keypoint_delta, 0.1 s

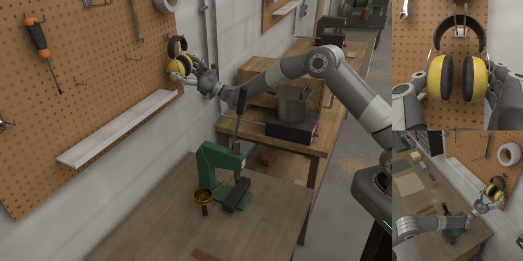R -107 463 1226, -82 -41 39, 43 -1 90, 121, tips 0 -73 176, 30 66 178, 0 71 178, -30 66 178. Camera 1007, -5 55 84, 100 9 0

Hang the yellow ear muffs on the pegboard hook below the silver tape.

R500502500506500514493501487t500518502i500489501m500489502r500488501
